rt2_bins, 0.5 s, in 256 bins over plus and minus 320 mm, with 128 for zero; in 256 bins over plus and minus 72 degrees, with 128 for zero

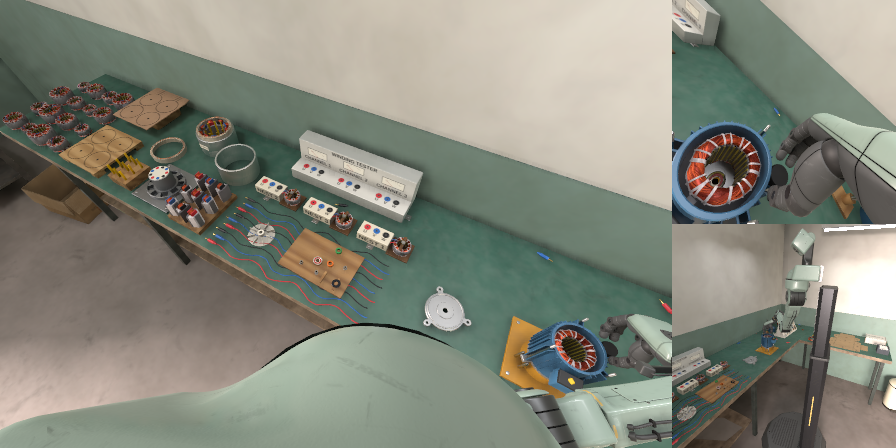R 485 -542 172, 0 -3 -100, 100 0 0, 40, tips 19 25 148, 31 84 150, 8 84 150, -13 52 68. Base. Head 19 54. Camera 99 24 923, 55 19 -81, 33 -94 0

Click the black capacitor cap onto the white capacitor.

0 128 128 130 128 128 128 168 128 129 128 128 128 128 128 128 128 128 127 131 128 128 128 128 128
